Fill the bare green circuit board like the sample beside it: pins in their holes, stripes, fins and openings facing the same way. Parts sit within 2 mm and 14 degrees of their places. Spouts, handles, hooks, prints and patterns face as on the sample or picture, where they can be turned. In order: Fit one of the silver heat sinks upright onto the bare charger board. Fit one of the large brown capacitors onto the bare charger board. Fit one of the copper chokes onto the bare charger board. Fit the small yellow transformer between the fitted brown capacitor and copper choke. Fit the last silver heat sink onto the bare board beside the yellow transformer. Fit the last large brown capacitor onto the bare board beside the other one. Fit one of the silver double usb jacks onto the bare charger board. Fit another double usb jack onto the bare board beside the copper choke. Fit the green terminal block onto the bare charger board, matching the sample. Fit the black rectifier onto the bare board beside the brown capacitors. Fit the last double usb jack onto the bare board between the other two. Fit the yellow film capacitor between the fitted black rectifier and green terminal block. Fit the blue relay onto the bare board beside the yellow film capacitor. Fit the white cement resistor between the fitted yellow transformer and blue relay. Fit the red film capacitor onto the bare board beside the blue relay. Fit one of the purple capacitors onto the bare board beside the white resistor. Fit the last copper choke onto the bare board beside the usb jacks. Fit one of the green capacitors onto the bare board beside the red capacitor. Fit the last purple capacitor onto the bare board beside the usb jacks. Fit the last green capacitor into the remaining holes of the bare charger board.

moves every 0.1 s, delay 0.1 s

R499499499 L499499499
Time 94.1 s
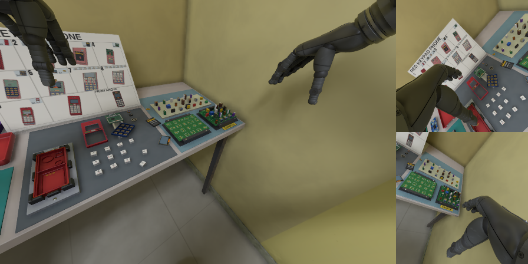C540 R562526331500600500462500593096t515488623i521606624m504606625r487607622l472604602e621513259 L434527318500600500538500407096t515512623i521394624m504394625r487393622l472396602e399513239 E477523

Lm500502500
R500498498 Li498500500m500519499r500511501l500502501
R500498498 L500499498i496500500m500544485r500542494l502524507
Li495500500m501554462r502563467l506554496
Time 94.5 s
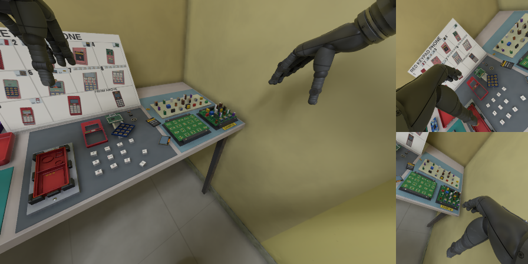C540 R562526331500600500462500593096t515488623i521606624m504606625r487607622l472604602e621513259 L434527318500600500538500407096t515512623i520394624m504408625r487402622l472398604e399513239 E477523

Lm502539457r503549448l507560468
Li498500500m502516471r502521458l504536455
Lm501503488l501510466
Lm500501494l500500487
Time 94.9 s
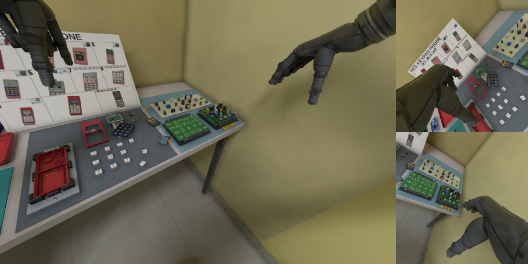C540 R562526331500600500462500593096t515488623i521606624m504606625r487607622l472604602e621513259 L434527317500600500538500407072t515512623i515395624m506456579r490461571l478462566e399513239 E477523

Lm500500495r500500498
Lr500500498l501500498 E510507
Lm500500499r500500498 E534524
Lr500500498 E567547
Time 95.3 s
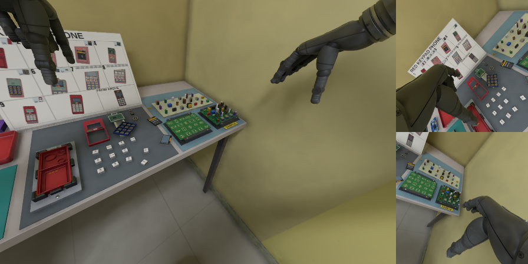C541 R564526330500600500464500593096t515488623i521606624m504606625r487607622l472604602e622512256 L436526319500600500536500407072t515512623i515394624m506456574r490461569l479462562e399512241 E478524

Ll500499499 E599569
Lr500499499 E621585
Lr500499499l500499499 E628589
E619583
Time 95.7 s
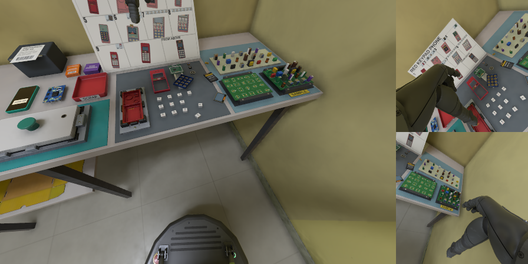C563 R605518293500600500511500599096t515488623i521606624m504606625r487607622l472604602e623505202 L486519342500600500489500401072t515512623i515394624m506456574r490460567l479461560e418505289 E506544

E595566
E559541
hold
hold
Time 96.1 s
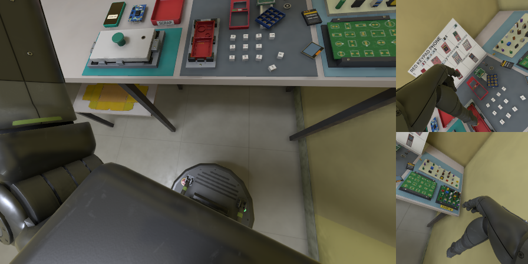C572 R620515262500600500540500592096t515488623i521606624m504606625r487607622l472604602e610502170 L521516344500600500460500408072t515512623i515394624m506456574r490460566l479461560e440502315 E525556

hold
hold
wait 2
B500500499
B504505491
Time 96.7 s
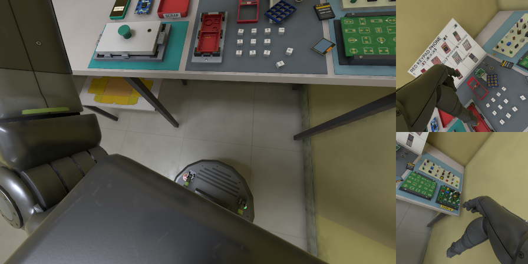C573 R621515260500600500542500591096t515488623i521606624m504606625r487607622l472604602e609502168 L524515344500600500458500409072t515512623i515394624m506456574r490460566l479461560e442502316 E526557

B511513475
B519522457
B525528445
B527529442
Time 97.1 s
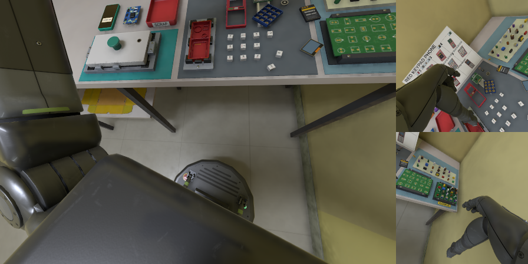C572 R621515261500600500542500591096t515488623i521606624m504606625r487607622l472604602e608501169 L524516344500600500458500409072t515512623i515394624m506456574r490460566l479461560e442502317 E526557

B524527447
B518520460
B511512476
hold
